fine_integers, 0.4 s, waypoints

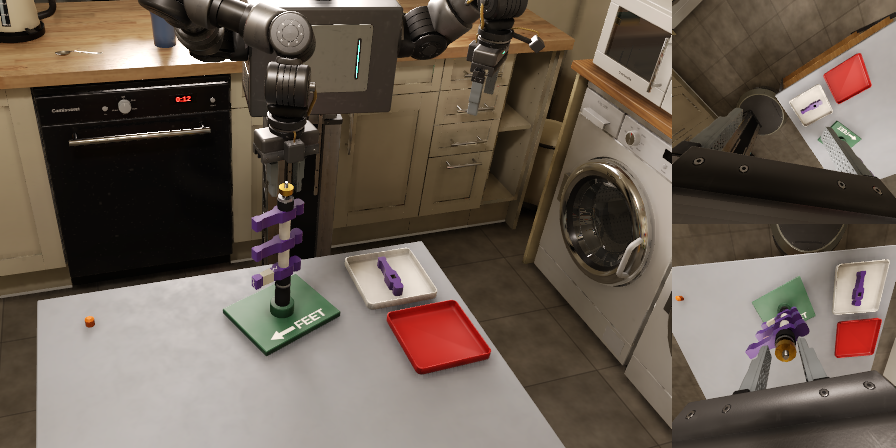R 549 -161 332, 0 0 -100, -25 97 0, 38. L 401 279 428, 0 0 -100, 78 -63 0, 110. Camera 1638 -355 1050, -78 22 -58, 22 97 7
54921,-16098,33222,-3986,31133,19,3799,40095,27877,42782,28317,13564,-30,11000

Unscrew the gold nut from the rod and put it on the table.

54938,-16090,33207,-4021,31125,37,0,40103,27899,42771,28318,13562,-30,11000
